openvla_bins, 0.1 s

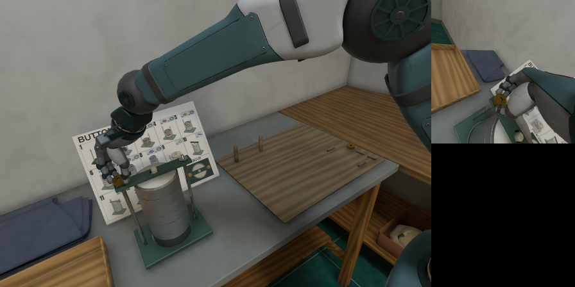R -225 81 555, 4 91 42, -83 -20 52, 20, tips 8 29 123, 25 63 124, 6 65 124. Base. Camera 586, -11 -85 -51

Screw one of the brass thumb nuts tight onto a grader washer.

128 128 128 127 129 129 13 128 125 129 128 130 129 128 128 128 128 128 128
